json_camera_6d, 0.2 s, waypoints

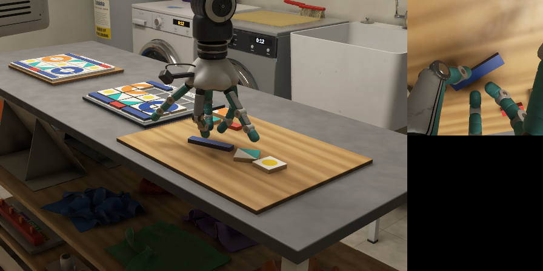R 14 -15 1123, -1 93 36, 48 -31 82, 29, tips 0 -22 147, 113 -36 129, 13 18 147, -13 18 147, -113 -37 129. Base. Camera 436, 1 -93 -36
{"arm": {"position": [0.014, -0.015, 1.123], "rotation": [-0.876, -0.185, 0.446, 0.483, -0.313, 0.818], "gripper": 0.029, "thumb": [0.000, -0.022, 0.147], "index": [0.113, -0.036, 0.129], "middle": [0.013, 0.018, 0.147], "ring": [-0.013, 0.018, 0.147], "little": [-0.113, -0.037, 0.129]}, "base": [0.000, 0.000, 0.000]}

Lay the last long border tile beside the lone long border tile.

{"arm": {"position": [0.015, -0.003, 1.130], "rotation": [-0.867, -0.191, 0.460, 0.498, -0.309, 0.810], "gripper": 0.030, "thumb": [0.000, -0.023, 0.147], "index": [0.112, -0.036, 0.129], "middle": [0.013, 0.019, 0.147], "ring": [-0.013, 0.018, 0.147], "little": [-0.113, -0.036, 0.129]}, "base": [0.000, 0.000, 0.000]}
